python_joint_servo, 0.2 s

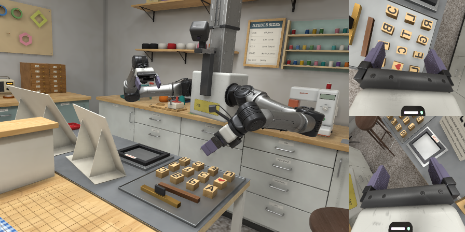R joints 77 32 -48 113 -83 76 2, 471 -36 307, 11 77 -63, 98 -20 -8, 94. L joints 52 78 -45 93 -61 72 -58, 503 449 141, 28 -64 -72, -92 -40 0, 94. Torso joints 272. Base. Camera 1122 1004 409, -61 -77 -20, -79 61 6
right.servo_j([1.351, 0.564, -0.830, 1.967, -1.446, 1.327, 0.042])
right.gripper.move(0.094)
left.servo_j([0.901, 1.359, -0.783, 1.630, -1.057, 1.262, -1.006])
left.gripper.move(0.094)
torso.move(0.272)
base.move(0.000, 0.000, 0.000)

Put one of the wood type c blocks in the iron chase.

right.servo_j([1.352, 0.564, -0.829, 1.967, -1.445, 1.328, 0.042])
left.servo_j([0.907, 1.349, -0.815, 1.619, -1.057, 1.263, -1.039])
